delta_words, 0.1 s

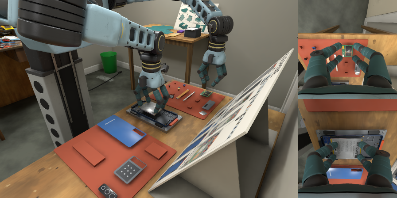R 4 357 562, 0 100 1, 77 1 -64, 47, tips 19 -30 131, 19 34 131, -19 34 131, -19 -38 131. L 257 341 717, -1 100 0, 77 0 -64, 26, tips 19 21 131, 19 -21 131, -19 -20 131, -19 21 131. Base. Camera 405, -1 51 86, 100 2 0

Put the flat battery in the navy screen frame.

R down 4 away 1 tipaway 0 close 15t500500500i500493499m500493499r500512499 L right 0 close 1t500500500i500500500m500500500r500500500 B500500500
